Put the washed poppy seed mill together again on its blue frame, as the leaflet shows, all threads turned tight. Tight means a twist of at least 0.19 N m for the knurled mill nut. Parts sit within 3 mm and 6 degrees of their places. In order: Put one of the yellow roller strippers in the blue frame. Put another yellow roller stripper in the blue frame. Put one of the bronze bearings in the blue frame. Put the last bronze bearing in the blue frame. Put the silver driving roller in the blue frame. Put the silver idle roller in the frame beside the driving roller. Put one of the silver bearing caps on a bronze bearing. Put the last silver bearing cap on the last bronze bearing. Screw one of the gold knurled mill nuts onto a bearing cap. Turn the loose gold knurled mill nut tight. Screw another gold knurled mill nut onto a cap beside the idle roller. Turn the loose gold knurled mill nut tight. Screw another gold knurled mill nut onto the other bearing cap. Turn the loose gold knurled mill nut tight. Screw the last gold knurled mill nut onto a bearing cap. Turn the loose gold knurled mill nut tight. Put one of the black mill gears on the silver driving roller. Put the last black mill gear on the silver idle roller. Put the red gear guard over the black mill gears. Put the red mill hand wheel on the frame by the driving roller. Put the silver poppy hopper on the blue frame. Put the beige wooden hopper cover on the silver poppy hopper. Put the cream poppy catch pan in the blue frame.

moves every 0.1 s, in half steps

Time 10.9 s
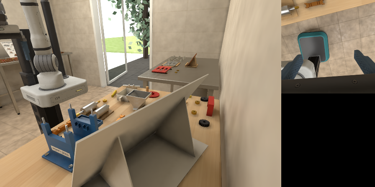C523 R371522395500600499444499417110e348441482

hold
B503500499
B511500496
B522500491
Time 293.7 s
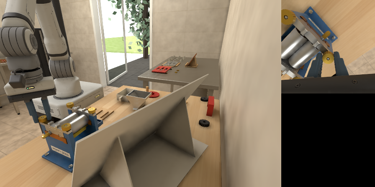C523 R418560352500600499407500463024e398446424

R499500503502628499500
R499500503502630499500
R499500503500630500500
R501500502500630500500
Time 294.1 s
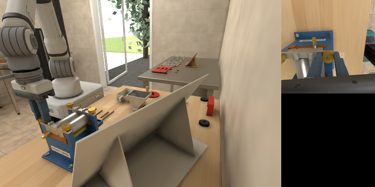C523 R418560352500600499413501549025e397446424

R500500500500628500500
R498500501502628499500
R498500501502624499500
R498500501500606500500
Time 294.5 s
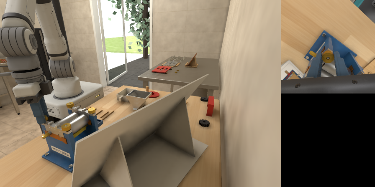C523 R418560352501600499481501598024e397446424

R498500501501582502500
R499500503501570502500
R499500503500568500500
R499500503500566500500
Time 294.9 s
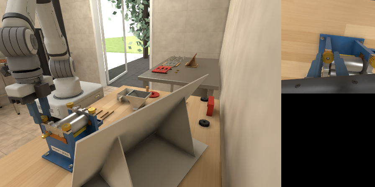C523 R418560352500600499529501596024e398446424

R499500503502566499500
R499500503502566499500
R499500503500562500500
R501500502500542500500
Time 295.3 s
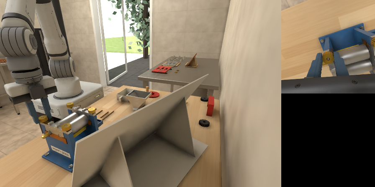C523 R418560352500600499566500575024e397446424

hold
hold
hold
R501500502500514500500
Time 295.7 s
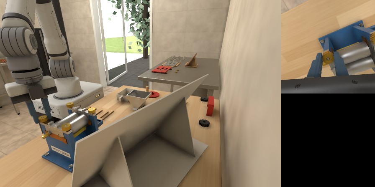C523 R418560352500600499570500572024e397446424

R501500502500528500500
R501500502502536499500
R501500502502536499500
R501500502500526500500
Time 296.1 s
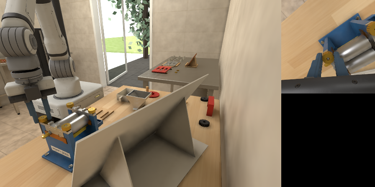C523 R418560352501600499584500554024e397446424

hold
hold
hold
R501500502502502499510
R501500502502502499509
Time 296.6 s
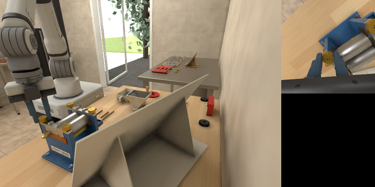C523 R418560352501600499585500552024e397446424

hold
R500498500500500500500
hold
hold
R500500500
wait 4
R500502500
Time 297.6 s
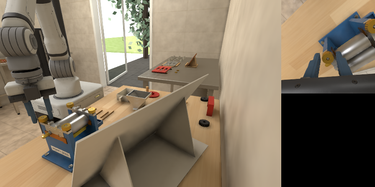C523 R418560352501600499585500552033e397446424

hold
hold
hold
R500480500
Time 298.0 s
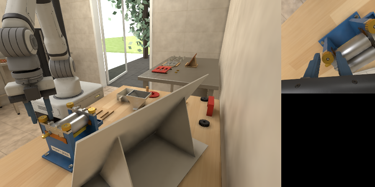C523 R418560352501600499585500552033e397446424

R504462502500498500500
R528450513497486499500
R554456527497470499500
R575470534494444499500
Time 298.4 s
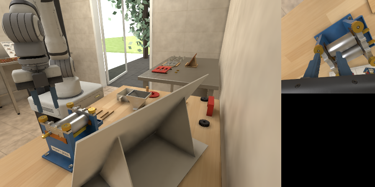C523 R425551356501600498577501564033e397444430

R582486537492422498533
R580496534489410498500
R573500531487406499500
R569502529486406500500
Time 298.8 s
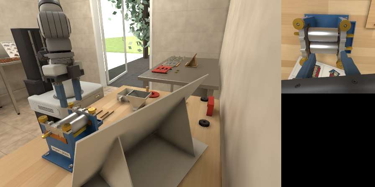C523 R441550362504600491525508597057e399443435

R567502530484406501500
R569502529483408504500
R569504529484408505500
R569506529484408508500
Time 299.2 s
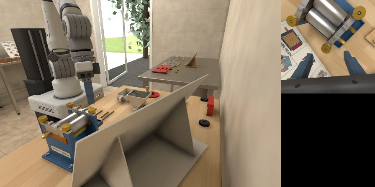C523 R455551368509598484461518590066e401443438

R568508527482408509500
R569508529480408510500
R568508527479408511500
R568506527478410514500
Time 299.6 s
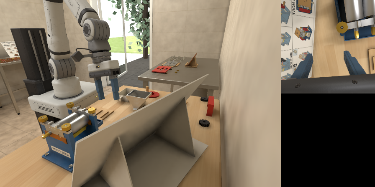C523 R469553373513596476414522545066e405443438

R568508527479410516500
R569510529478412517500
R568510527476412518500
R568508527474412519500
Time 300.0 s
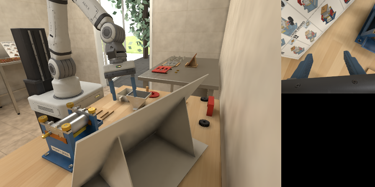C523 R483554378516594470402511482066e411445438

R570510526474412522500
R570512526473412525500
R570512526471414526500
R569512524471416526500
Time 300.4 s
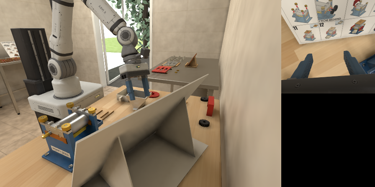C523 R497557383520591463430486429066e419447438

R567512526471416526500
R569514524469416530500
R569514524468416531500
R570514523467418534500
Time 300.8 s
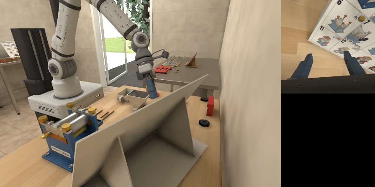C523 R511560388524587457486459410066e429450439

R567514523467420534500
R567516523466420536500
R569516522466422536500
R569518522465422537500
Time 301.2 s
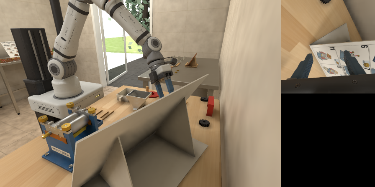C523 R526563392527583451545444431066e439456440

R568518520463422539500
R568520520461424540500
R569520517462426541500
R569522514462426544500
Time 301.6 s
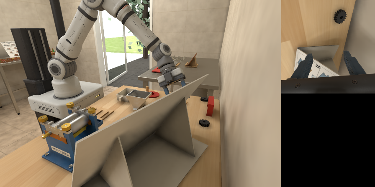C523 R540567395530578445586453481066e450463442

R569522514460428545500
R573528512459428546500
R576534510460432545500
R580546498466442539500
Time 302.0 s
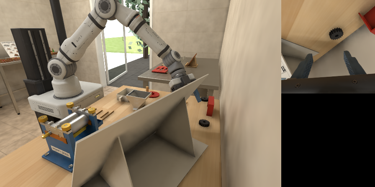C523 R555573397533573440593486534066e461473443

R576554488474456529500
R557554482484474515500
R532542479
R512522485
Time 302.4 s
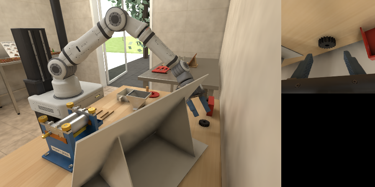C523 R565583393535571438587500549066e471485442

hold
R500500500500500500500
hold
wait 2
R501510494
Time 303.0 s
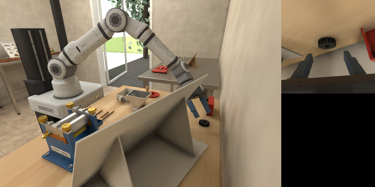C523 R565583393535570438587500549066e472486441

R504524488500502500500
R508538483
R508542483
R507536486
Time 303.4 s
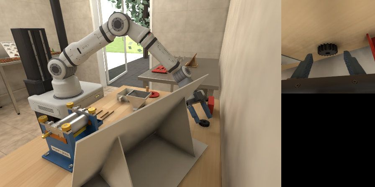C523 R566590390534571438588500548066e475491440

R503524491
R502512496
hold
hold
R501508497501500502460
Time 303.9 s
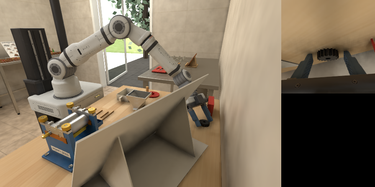C523 R567592389534570438588500548066e476493439

R501508497501500502460
R501508497500500500460
R501508497500500500460
R502508499500500500460
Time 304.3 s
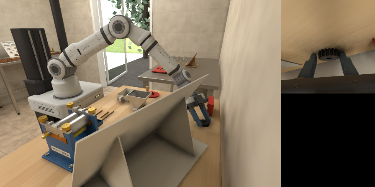C523 R566592389534570438588500548043e476493439

R506508501501500502460
R503508501501500502490
R501508502500500500490
R501508502500500500490
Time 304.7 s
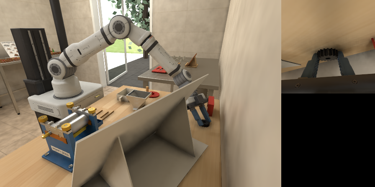C523 R567592389534570438588500548039e476494439

hold
hold
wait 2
R501490502
R498472504
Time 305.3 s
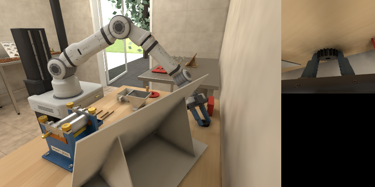C523 R567592389534570438588500548039e476493439

R482452516504508495500
R460446531508522487500
R435450536518544476500
R417460526525562465500
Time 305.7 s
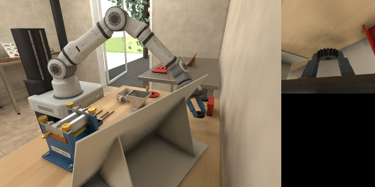C523 R560582394531571437593489534039e470483442

R406468516528574458500
R405474512526578456500
R405476508524580456500
R402478504521580455500
